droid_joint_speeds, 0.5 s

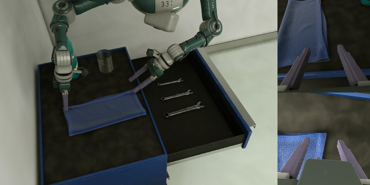R joints 74 79 -92 77 78 -72 90, 297 -514 1009, 0 -21 -98, -100 -2 0, 60. L joints 43 1 -73 79 67 -41 149, 287 -212 1010, 1 -83 -56, -100 -1 0, 60. Torso joints 697. Camera 1149 -370 1891, -67 14 -73, 26 96 -5

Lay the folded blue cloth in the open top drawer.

[-0.13, 0.01, -0.03, 0.01, 0.01, 0.28, 0.06, 0.48, -0.06, -0.12, -0.06, -0.21, -0.09, 0.15, -0.14, 0.48, 0.000]
